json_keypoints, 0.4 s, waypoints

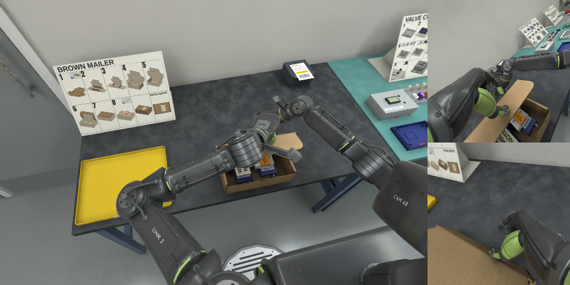R 578 -47 60, -34 59 -73, 94 13 -33, 33, tips 15 14 124, 15 80 125, 6 44 74, -10 40 66, -21 40 60. L 424 -30 265, 15 -38 -91, -79 50 -34, 34, tips 15 -13 125, 15 -80 125, 7 -44 74, -10 -41 66, -21 -39 59. Base. Camera 76 234 848, 53 -12 -84, -23 -97 -1
{"right": {"points": [619.1, -118.3, 147.9, 553.7, -50.7, 68.9, 603.0, -43.6, 51.7], "thumb": [15.0, 14.5, 124.4], "index": [15.0, 80.5, 125.4], "middle": [6.3, 43.7, 74.2], "ring": [-9.7, 40.0, 65.9], "little": [-21.1, 39.5, 59.6]}, "left": {"points": [406.0, 15.7, 374.7, 403.0, -16.3, 256.0, 445.6, -43.3, 274.4], "thumb": [15.1, -13.2, 124.5], "index": [14.9, -79.8, 125.3], "middle": [6.6, -44.0, 73.9], "ring": [-9.9, -40.5, 65.7], "little": [-21.3, -38.7, 59.2]}, "base": [0.0, 0.0, 0.000]}

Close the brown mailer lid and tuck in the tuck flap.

{"right": {"points": [618.2, -118.2, 147.5, 551.1, -50.8, 69.0, 604.1, -43.2, 50.6], "thumb": [15.0, 10.5, 124.4], "middle": [6.3, 43.8, 73.6], "ring": [-9.8, 40.6, 64.9], "little": [-21.8, 39.6, 59.1]}, "left": {"points": [394.3, 19.7, 338.9, 396.5, -15.8, 221.1, 438.6, -42.5, 242.4], "thumb": [15.5, -13.5, 124.1], "index": [14.9, -79.9, 125.3], "middle": [6.7, -44.0, 74.0], "ring": [-9.9, -40.5, 64.8], "little": [-21.1, -38.6, 59.2]}}
